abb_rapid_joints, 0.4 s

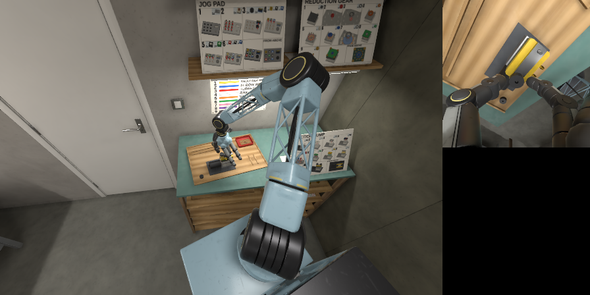R joints 48 59 44 109 -63 42 -170, 664 -153 1033, 0 0 -100, -91 -42 0, 36, tips 0 -30 176, 30 124 157, 0 29 179, -30 123 158. Torso joints 768. Camera 11 169 1917, 59 -29 -75, -44 -90 0
MoveAbsJ [47.8,58.7,44.2,108.6,-63.3,41.7,-169.6], vmax, fine, tool0;
g_MoveTo 35.6;
Set_thumb [0.0,-30.3,175.9];
Set_index [30.3,124.3,157.0];
Set_middle [0.0,28.6,178.5];
Set_ring [-30.3,123.3,158.3];
Set_torso [767.9];

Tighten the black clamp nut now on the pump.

MoveAbsJ [47.7,58.6,44.0,108.6,-63.1,41.5,-168.8], vmax, fine, tool0;
g_MoveTo 22.2;
Set_thumb [0.0,-23.8,175.9];
Set_middle [0.0,20.2,178.5];
Set_ring [-30.3,125.9,156.3];
